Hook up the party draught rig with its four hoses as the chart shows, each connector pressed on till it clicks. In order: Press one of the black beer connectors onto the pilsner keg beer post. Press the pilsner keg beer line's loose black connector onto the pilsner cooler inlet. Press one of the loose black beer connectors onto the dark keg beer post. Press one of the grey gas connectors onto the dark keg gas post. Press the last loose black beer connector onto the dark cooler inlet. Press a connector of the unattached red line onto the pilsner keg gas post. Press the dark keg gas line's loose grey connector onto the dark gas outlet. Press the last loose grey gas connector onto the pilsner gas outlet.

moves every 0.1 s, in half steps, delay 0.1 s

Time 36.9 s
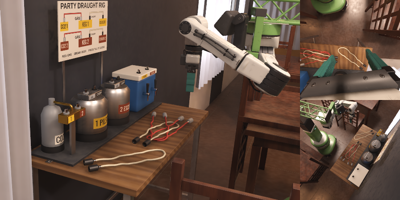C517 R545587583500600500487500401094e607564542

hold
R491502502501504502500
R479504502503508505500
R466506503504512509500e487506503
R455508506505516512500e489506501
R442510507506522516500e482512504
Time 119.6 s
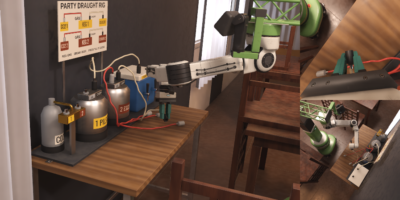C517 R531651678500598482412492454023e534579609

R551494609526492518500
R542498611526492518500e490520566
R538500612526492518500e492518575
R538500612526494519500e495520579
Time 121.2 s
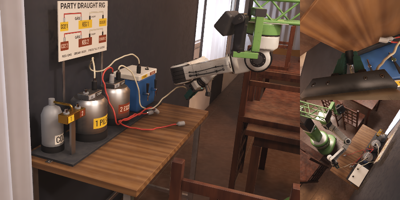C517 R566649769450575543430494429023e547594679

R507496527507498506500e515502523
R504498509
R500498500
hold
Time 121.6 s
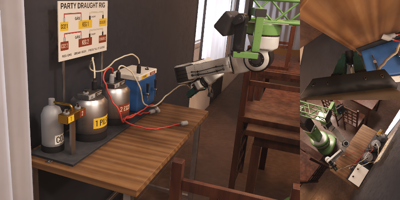C517 R567648774446571546431495427023e549594682

hold
hold
R483486502
R466472503503500503500
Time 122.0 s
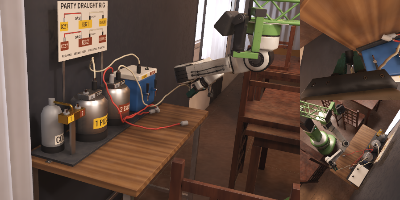C517 R567648774447571546431495428023e548594681

R440452507505498504500
R425440509507498506500e471462476
R412428509507498506500e470454473
R408426510507498506500e472458472
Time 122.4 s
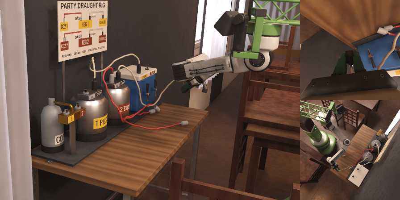C517 R554638776444568548432496426023e543587676

R406426510509498506500e475460470
R408426510509498506500e477462471
R409426508509498506500e480458476
R411428509509498506500
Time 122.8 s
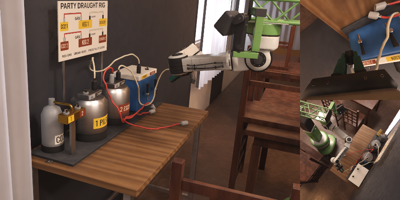C517 R537624778441563550433497425023e539581672

R410426511509498506500
R408426510507498506500
R414436512507498506500e493466494
R419448515507498506500
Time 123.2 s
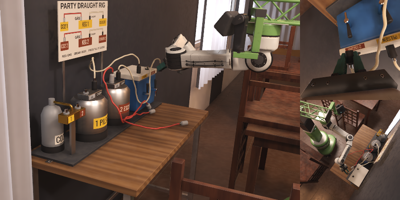C517 R515607780437558552435498424023e536572668

R432472521505498504500
R448496525505498504500
R465508524
R479508517
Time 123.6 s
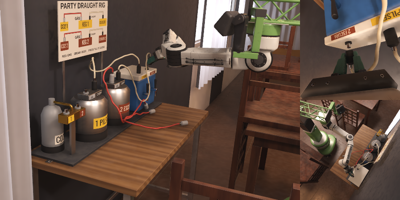C517 R503603784435554554436500423023e536571670

R490504508
R499502504
hold
hold
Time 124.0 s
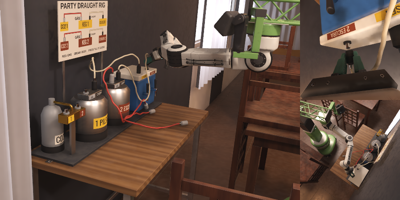C517 R500604787435553554436500423023e537572672

hold
R501502498
R502506499
R502510501498500499500
R502510501
R500510500
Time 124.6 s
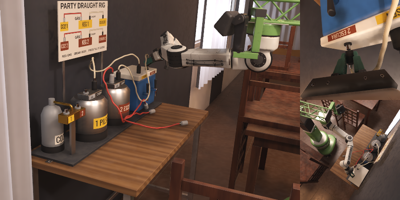C517 R500606787435554553436500423023e538573672

R501510498
R501508498
R501508498e499500496
R501510498e500498500
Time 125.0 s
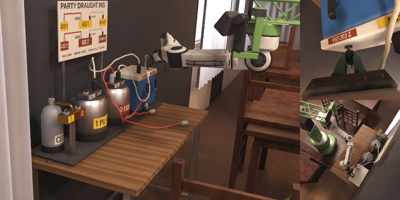C517 R500607787435554554436500423023e537574672

R501512498
R502516499499500498500
R502516499
R502520499
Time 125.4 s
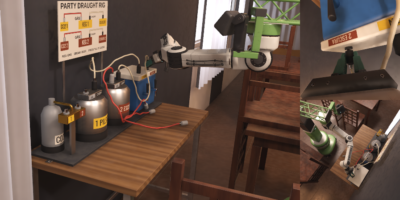C517 R500608787435553554436500423023e537574672

R502524499
R501528498
R501530498
R502530499
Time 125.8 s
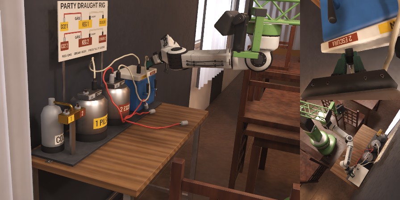C517 R500610787435552555436500423023e538575671

hold
hold
R502524499
R501520498
R501514498
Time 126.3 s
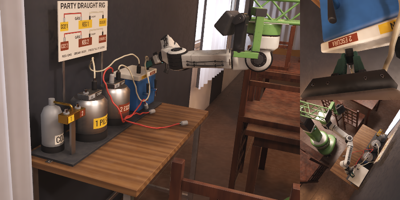C517 R500610787434552555436500423023e538575671

R501510498
R500504500
R500500500
R500494500
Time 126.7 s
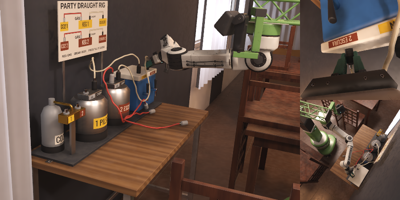C517 R500610787435554554436500423023e538575672

R500492500
hold
hold
R500498500500500500500
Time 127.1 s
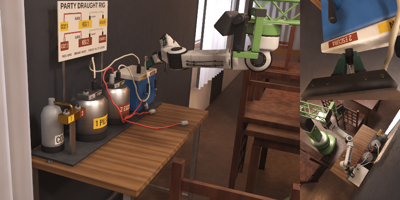C517 R500610787436555553436500423023e538575672

hold
hold
hold
R500498500500500500500
hold
hold
hold
R500498500500500500515
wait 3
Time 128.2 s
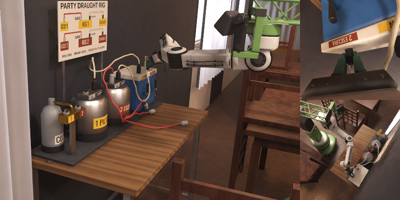C517 R500610787436556553436500423023e538574672

hold
hold
R503500497
R511490491501500502500
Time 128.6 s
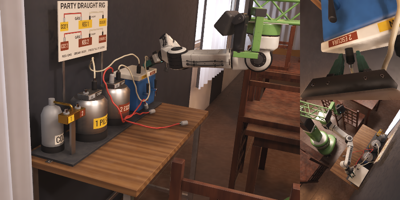C517 R500609787436555553436500423038e538574672

R519480482
R533478470501498496500
R541488455499494487500
R543510439496486476500e488500468
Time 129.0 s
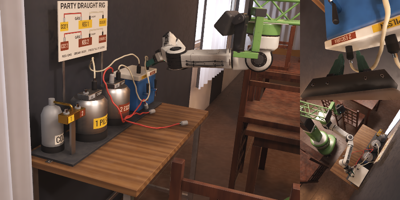C517 R506606780437557553437502422038e535574667

R542532429493480465500
R542546420493478457500
R541554416492476452500
R542556414491474450500e496536460
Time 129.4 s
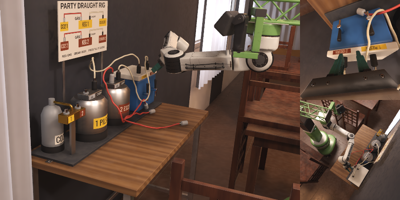C517 R515614764448575541453514413038e534579659

R545556417491474450500e499538458
R545556417493476450500e502544455
R545556417493476450500e505550452
R546554415491474450500e507552450
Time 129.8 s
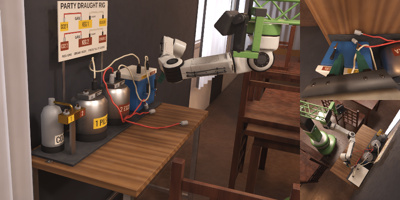C517 R524626747472592529475522406038e534588649

R548552416491474450500
R547550418491474450500
R547550418491476450500
R547550419493476450500
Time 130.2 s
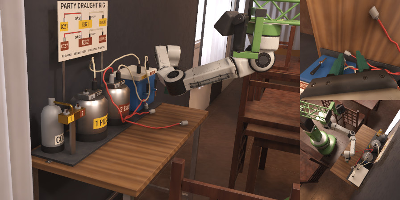C517 R532635732497598521498521402038e536597641

R547550419493474450500e533562440
R549548420491474450500
R546548423490476452500e537550440
R541550434494478455500e534540443
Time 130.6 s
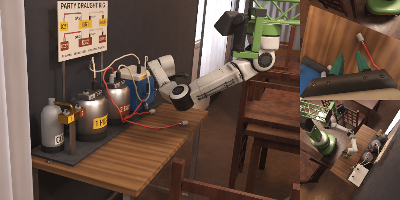C517 R543646713531593518524510403038e545613625

R533550449494480461500e532536457
R520544470495486472500
R509534488496492482500
R503518497498496491500
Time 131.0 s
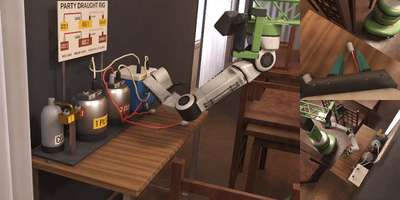C517 R547655706548585519536501407038e550619619

hold
hold
R517524507500492500500
R533550515500484500500
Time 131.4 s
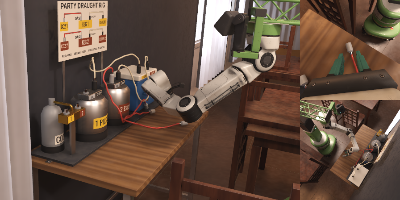C517 R549658706549585520538500408038e552621619

R540560519500482500500
R537554518500484500500
R528542512500490500500
R516528509
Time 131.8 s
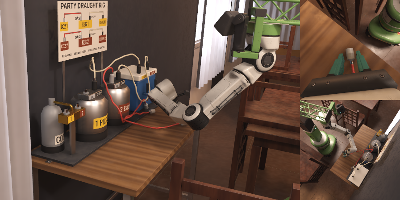C517 R556668709547584525548500412038e558628618

R505512504
hold
hold
R502500501499500502462
hold
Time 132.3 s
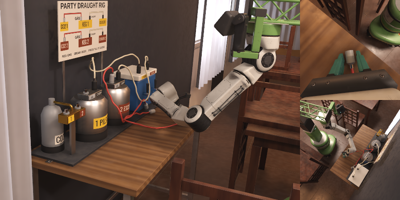C517 R557671710547585526548500412038e561630619

R500500500500500500500
hold
hold
hold
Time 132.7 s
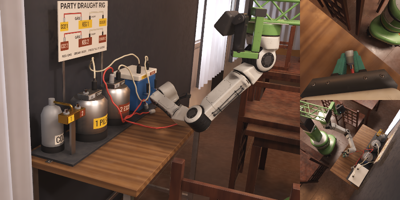C517 R557671710546585526548500412024e561630619

hold
hold
R501482498500504500500e486488498
R499464496501510502500e478478498
R498450479503520505500
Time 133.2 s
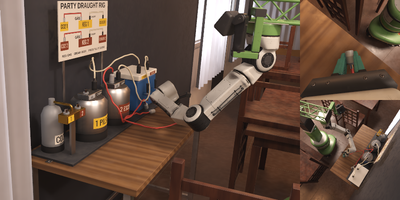C517 R557667709547585524545501411024e558628618

R495448457502528507500
R486460422502536509500
R481478393504544509500e481452426
R478492376504548509500e482434406
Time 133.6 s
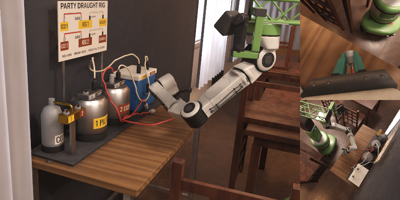C517 R555660698546587517526505404024e556624614

R476496367503548511500e487426401
R477498365503550511500e503434405
R477498365503550511500e505424406
R475498365503550511500e514424411
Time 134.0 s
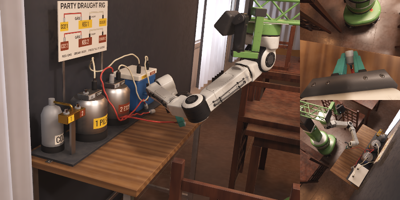C517 R549659667541591502486509401024e554606589

R475498365503548511500e527436414
R474498367503548511500e540448420
R474496368503550511500e546448423
R474496368503550511500e551446427
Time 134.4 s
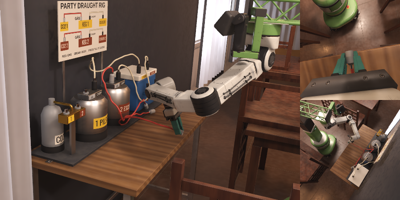C517 R544659642534594493456509411024e559597575

R475498369503548511500e558448431
R476496375503544511500e563452436
R476496384504542509500e560454446
R479500395502534507500e556462455
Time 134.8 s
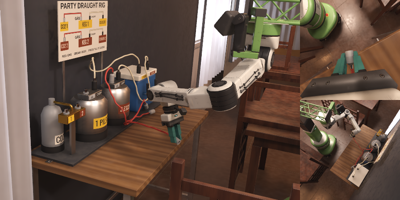C517 R539658616522596486428507431024e571586560

R483502404500526506500
R484502413500520506500
R483502419501516504500e548496478
R484502421501514502500
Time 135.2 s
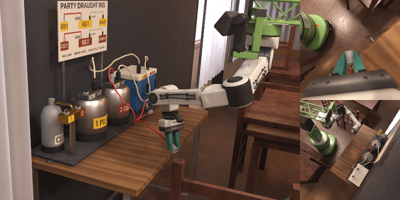C517 R534659594515598484415504447024e585579551

R486504422501514504500
R485502419501514504500
R486504422501514504500
R484504421501514504500
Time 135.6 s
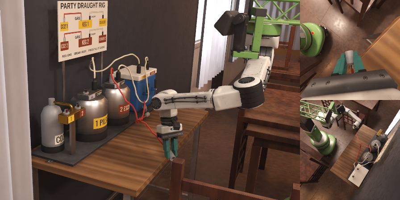C517 R531660577511598484410503456024e593578547

R486502422501514504500e528486489
R486502422501514504500
R487502426501514504500
R489502441501510502500
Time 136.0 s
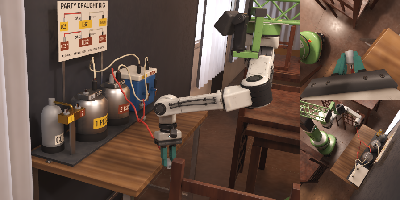C517 R528660563507598484407501464024e597576546

R493502459499508502500
R496500478
hold
hold
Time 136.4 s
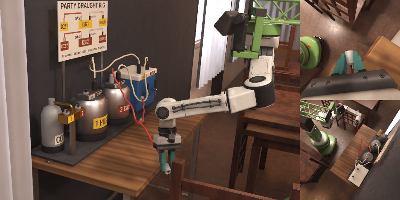C517 R527661555505598483405500469024e599576545

hold
hold
hold
hold
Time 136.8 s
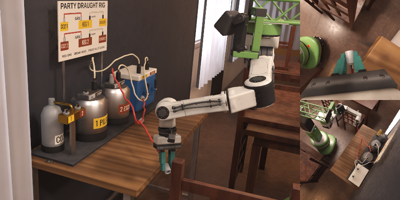C517 R527660555505598483405500469024e599576545

R500500500
hold
hold
hold
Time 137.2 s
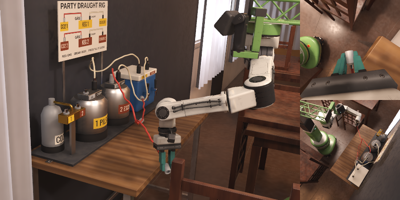C517 R527661555505598483405500469024e599576545

hold
hold
hold
hold
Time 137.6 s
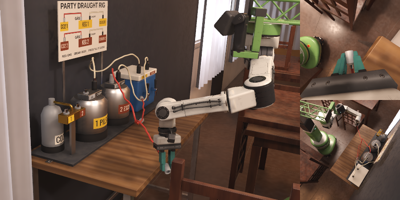C517 R527661555505598483405500469024e599576545

hold
R516500494500496500500
R534502489500494500500
R550502483500492500500
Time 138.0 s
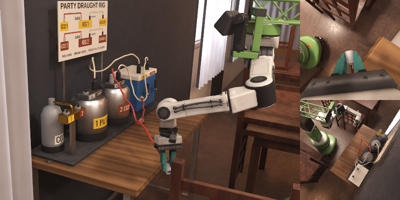C517 R530661554506598483406500466024e602576544

R555502482500490500500e548492490
R560502479500490500500e552490491
R562504479501490498500e556492492
R560504479501490498500
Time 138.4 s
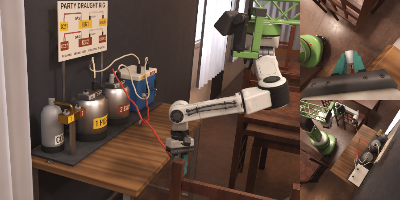C517 R542661550507599484408500460024e614575542

R558504478500490500500
R560502477500488500500
R562502477500488500500
R563504476498490499500
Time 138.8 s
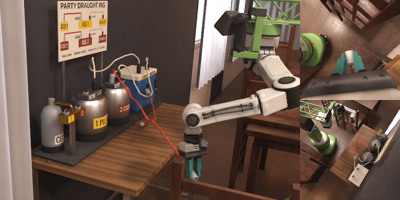C517 R554662546508599485412500453024e626575542

R562504477498490499500
R560502479501490498500e548492505
R557502480501490498500e550488505
R550502483500490500500e542494507
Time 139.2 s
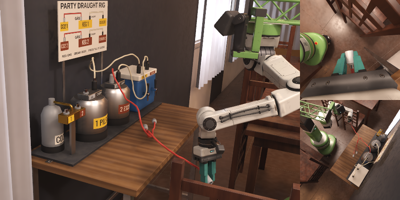C517 R567663541510598485416500447024e637573543

R541502486500492500500e535498508
R522500494e522496504
hold
R500500500
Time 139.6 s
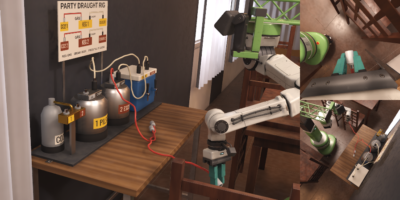C517 R572663539510598485417500444024e642573544

hold
hold
hold
hold
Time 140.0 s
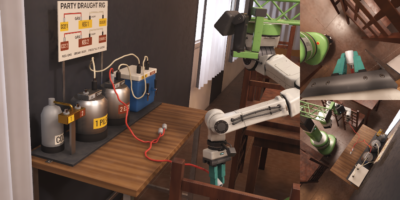C517 R572663539510598485417500444024e642573544

hold
hold
hold
hold
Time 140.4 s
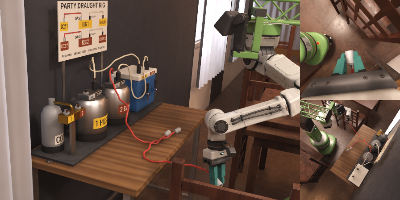C517 R572663539510598485417500444024e642573544

hold
hold
hold
hold
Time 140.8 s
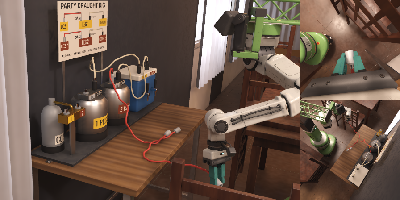C517 R572663539510598485417500444024e642573544

R483486508503498505500
R462472519506494508500
R436456530509490513500
R417444540510488517500
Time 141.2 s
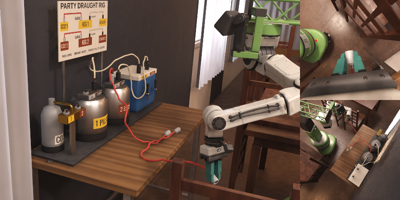C517 R565658543505599489420498440024e639573543

R407436545511488520500e456494492
R403434546513488520500e456494492
R401432546513486520500e454498494
R400432547513486520500e450496495
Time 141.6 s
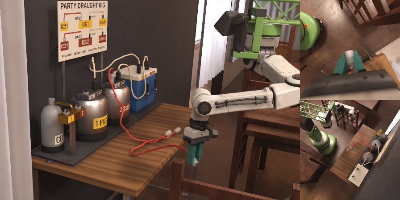C517 R545644552492600498426493433024e630572542

R400432547513486520500e447496496
R400432547513486522500e447496498
R401434550513486522500e442498501
R404436557513488522500e441498503
